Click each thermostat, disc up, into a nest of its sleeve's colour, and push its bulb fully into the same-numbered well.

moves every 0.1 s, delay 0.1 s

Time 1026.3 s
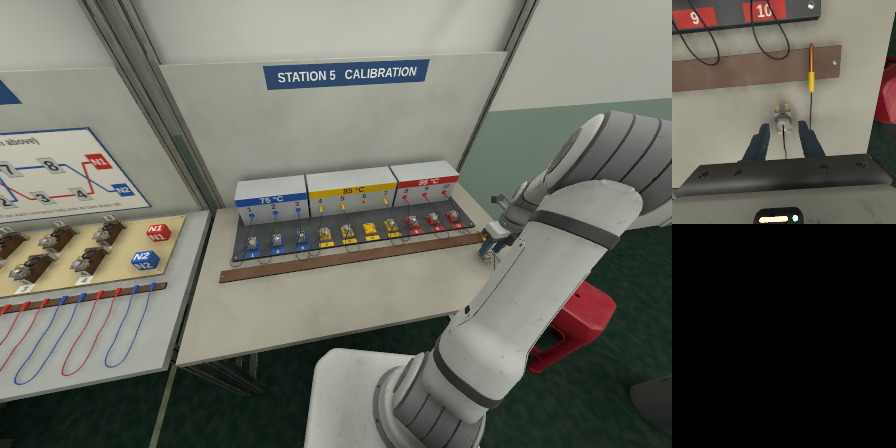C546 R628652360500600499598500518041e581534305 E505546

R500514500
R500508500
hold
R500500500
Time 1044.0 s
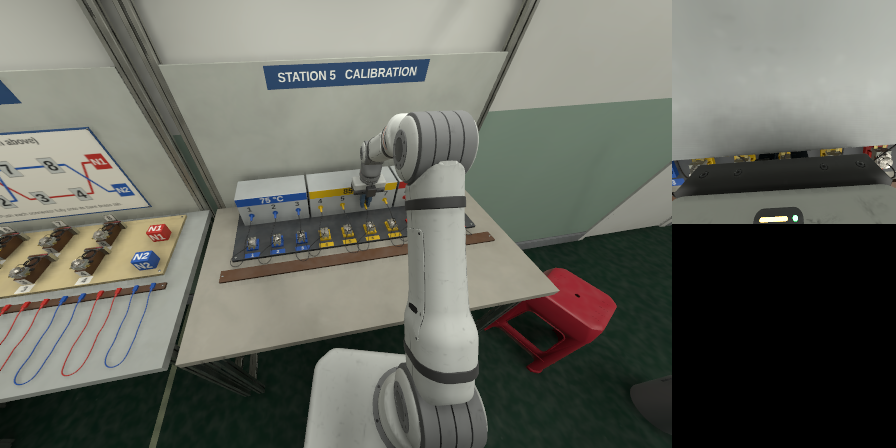C546 R531645411499600508598500518013e537539326 E505546

R503500481
hold
R500500498500500500488
hold
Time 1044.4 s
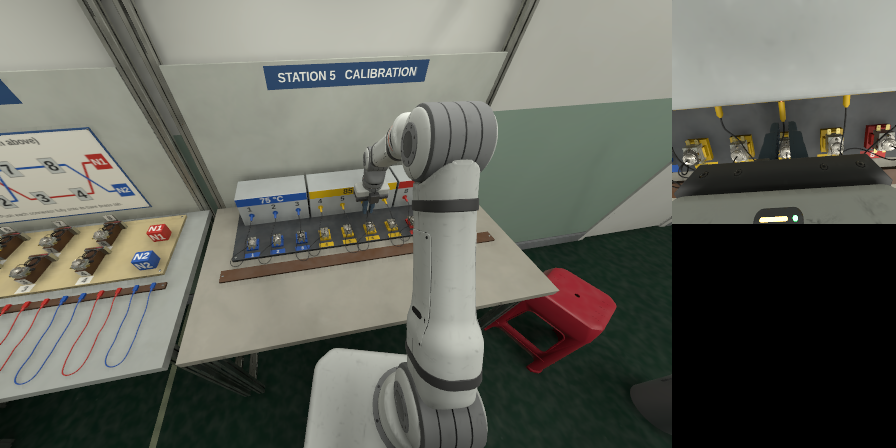C546 R532645404499600508598500518013e538535321 E505546

R500500501
hold
R499500503
R499500506
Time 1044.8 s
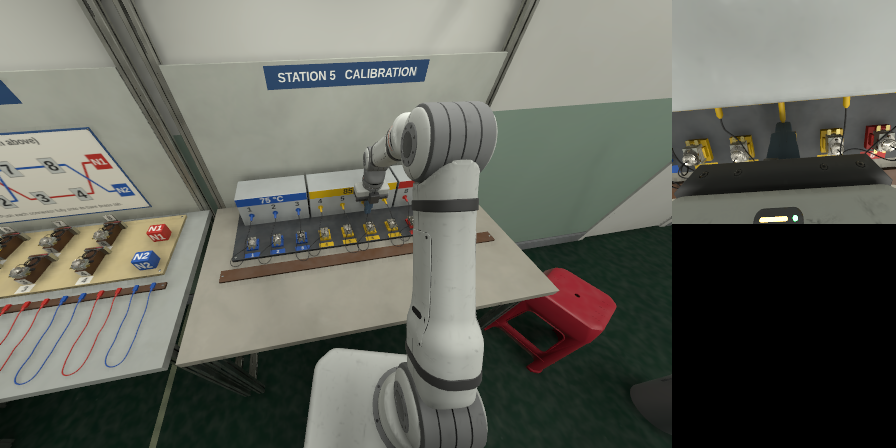C546 R532645404499600508598500518000e538535321 E505546

R498500510
R497499514
R497499519
R496500522
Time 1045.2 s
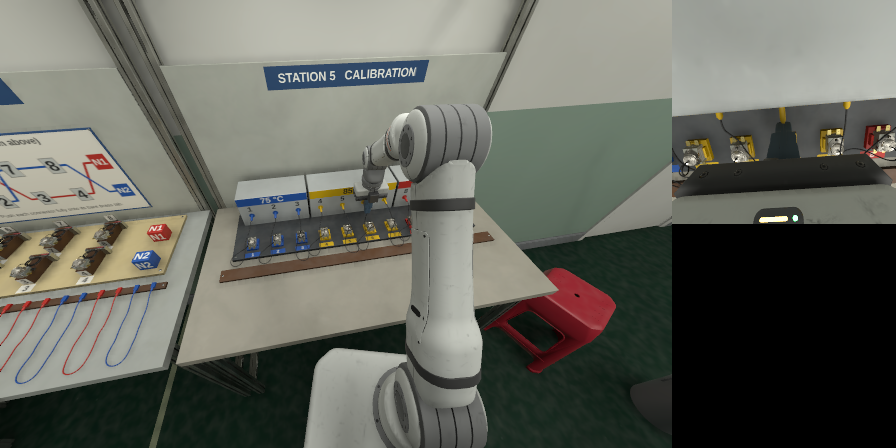C546 R532645405499600506598500518000e537537324 E505546

R497500519
hold
hold
R498499507
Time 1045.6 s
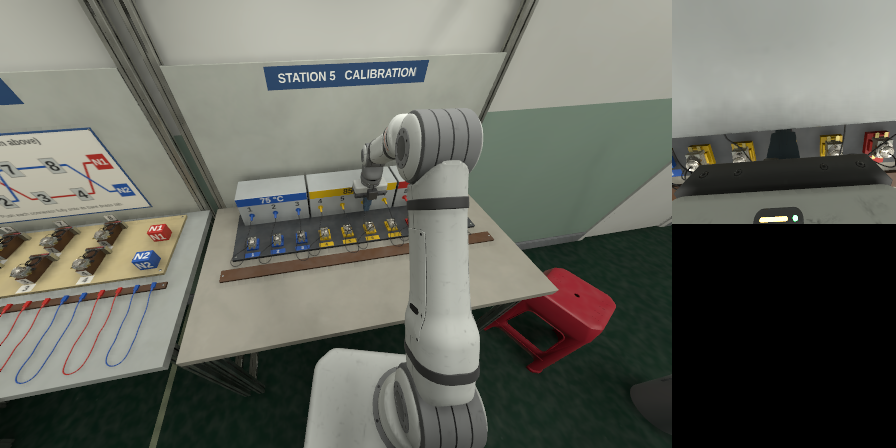C546 R531645408499600505598500518000e537539326 E505546

R499499503504500501520
R499499501
R500499501
R501499499501500500500
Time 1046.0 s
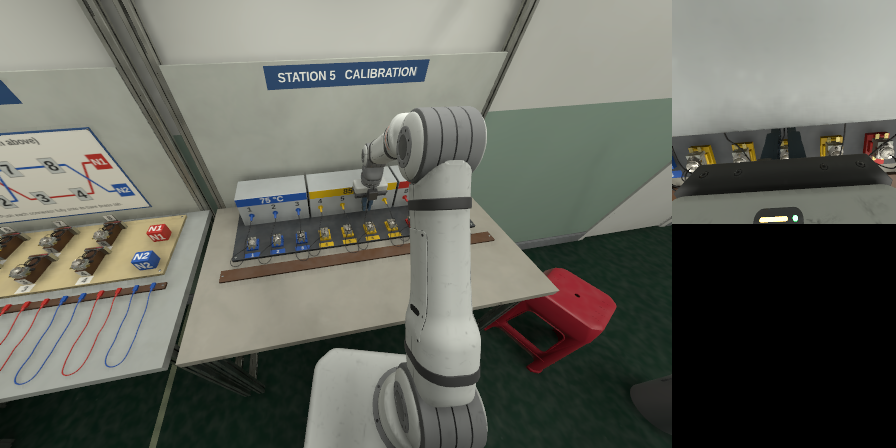C546 R531645408499600507598500518014e538537324 E505546

R501497499
R500489494
R501479487
R501468477499500500500
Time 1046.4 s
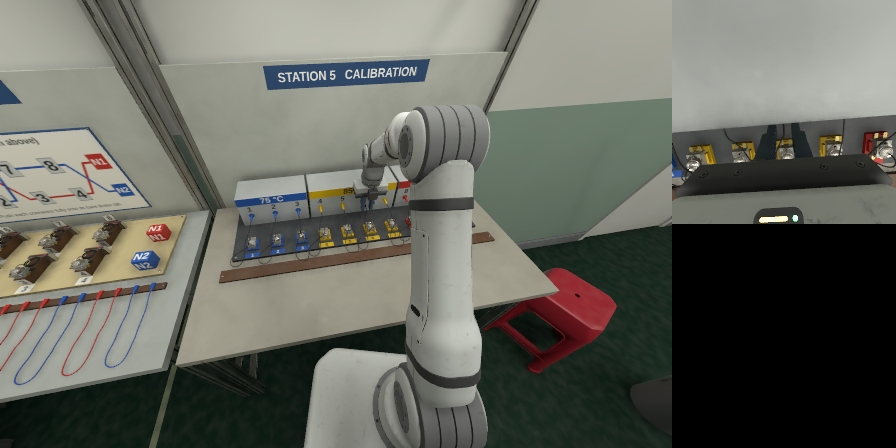C546 R531644407499600508598500518020e538536322 E505546

R500462469498500500540
R497460463
R496459460498500499500
R496460459497500499500
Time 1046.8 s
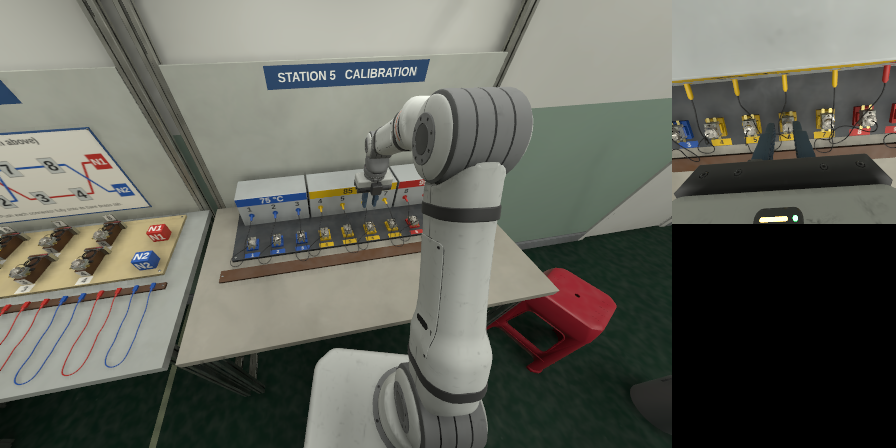C546 R531628394499600506598500518034e538525305 E505546

R496460459497500499500
R496460459497500500500
R496460459497500500500
R496462461497500500500
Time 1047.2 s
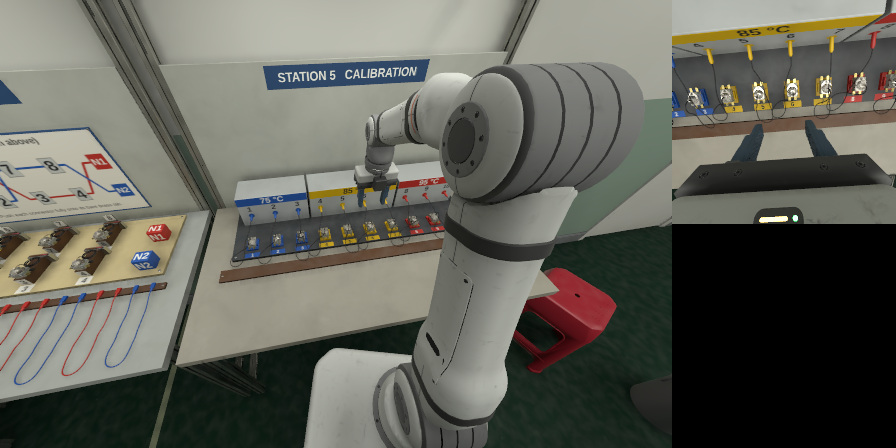C546 R529613379500600504598500518060e539519291 E505546

R496464464497500500500
R497471471497500500500
R498480480
R499491490
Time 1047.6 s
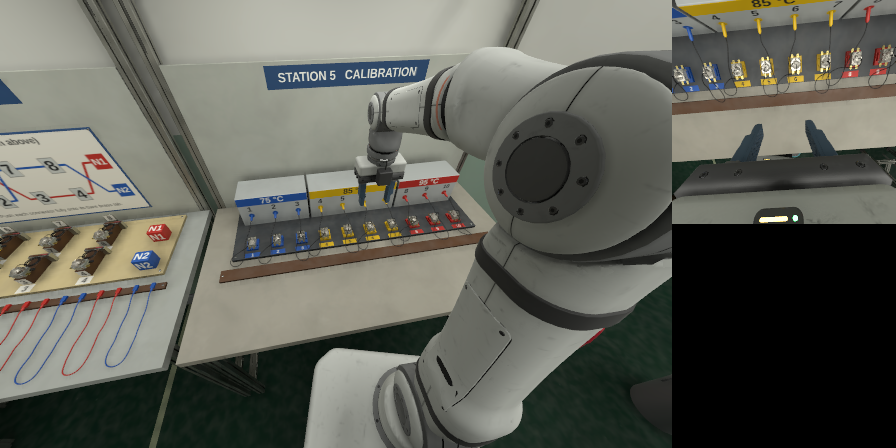C546 R528599365500600501598500518060e540516276 E505546

R500497497
hold
hold
hold
